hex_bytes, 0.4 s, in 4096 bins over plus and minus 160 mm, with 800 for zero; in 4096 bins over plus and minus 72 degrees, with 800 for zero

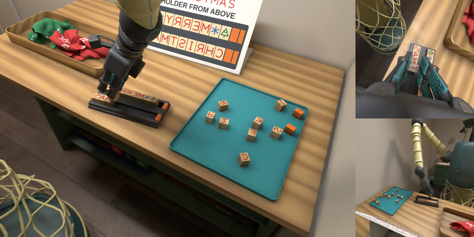R -174 433 526, -45 88 17, 36 1 93, 23. Base. Camera 523, 1 73 69, 100 -1 0

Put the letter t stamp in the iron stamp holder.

7F3803827800800800D8C800800800
